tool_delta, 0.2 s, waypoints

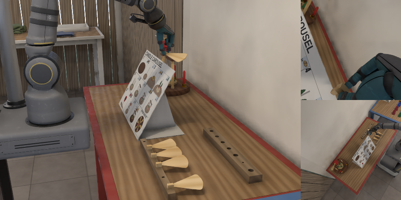R 51 261 1254, 0 100 0, 74 0 67, 0, tips 13 31 104, 13 49 105, 6 37 54. Base. Camera 594, -1 34 94, 100 2 0

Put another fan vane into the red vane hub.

R500500500500500500500t500507498i501493498m500500501 B512581502
